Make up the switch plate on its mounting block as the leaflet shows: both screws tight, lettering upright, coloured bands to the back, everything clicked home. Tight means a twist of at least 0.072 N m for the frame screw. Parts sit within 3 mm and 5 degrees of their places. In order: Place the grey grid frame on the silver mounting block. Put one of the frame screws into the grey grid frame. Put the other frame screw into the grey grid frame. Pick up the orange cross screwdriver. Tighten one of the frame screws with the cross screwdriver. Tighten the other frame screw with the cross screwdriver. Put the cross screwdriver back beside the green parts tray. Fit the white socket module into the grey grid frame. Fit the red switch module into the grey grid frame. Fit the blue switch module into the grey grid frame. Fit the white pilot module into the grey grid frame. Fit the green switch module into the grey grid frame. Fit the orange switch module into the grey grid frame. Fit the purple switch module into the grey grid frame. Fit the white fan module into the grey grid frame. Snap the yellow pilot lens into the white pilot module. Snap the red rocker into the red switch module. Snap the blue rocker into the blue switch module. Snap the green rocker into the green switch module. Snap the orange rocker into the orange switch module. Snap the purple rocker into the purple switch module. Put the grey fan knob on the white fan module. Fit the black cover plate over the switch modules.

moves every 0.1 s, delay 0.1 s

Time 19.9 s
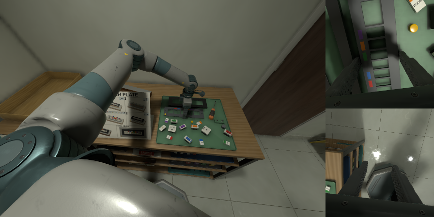C550 R652609252500600500488500401055e656549168 L539664377500600500491500400089e465554367 E527550

L499499499500500500460
L499499500500500500460
L499499500500500500490
L499499500500500500490
L499499499500500500490
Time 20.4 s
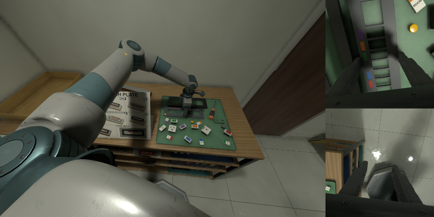C550 R652609252500600500488500401055e656549168 L539664377500600500491500400083e466554367 E527550

hold
hold
hold
hold
L499487500
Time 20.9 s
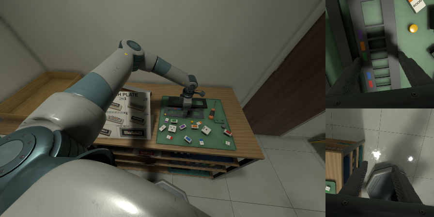C550 R652609252500600500488499401055e656549168 L539664377500600500492500400083e466554367 E527550

Re501499503 L497474501e497482501
L490455506500502499500
L479444512500503500500
L460449524500505500500
L443463535499506500500
